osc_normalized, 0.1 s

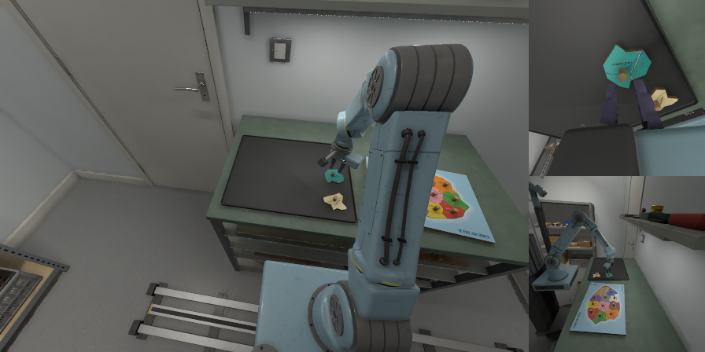R 532 -6 63, 0 0 -100, -53 -85 0, 22. Base. Camera 14 194 637, 61 8 -79, 13 -99 0

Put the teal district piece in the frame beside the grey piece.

[0.000, -0.005, -0.045, 0.000, 0.000, 0.000, 0.38, 0.000, 0.000, 0.000]
